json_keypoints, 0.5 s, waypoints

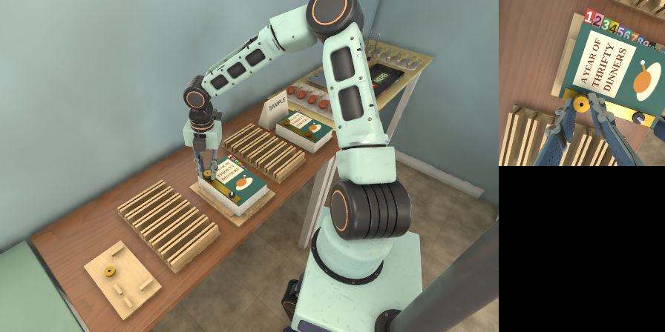R 463 -185 94, 0 0 -100, -98 -22 0, 24. Base. Camera 122 378 744, 24 -68 -69, -93 -36 2
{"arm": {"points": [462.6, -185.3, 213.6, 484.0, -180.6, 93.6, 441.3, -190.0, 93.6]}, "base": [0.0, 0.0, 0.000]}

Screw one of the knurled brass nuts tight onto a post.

{"arm": {"points": [462.8, -186.3, 212.5, 469.6, -194.4, 92.5, 456.7, -178.1, 92.5]}, "base": [0.0, -0.1, 0.000]}
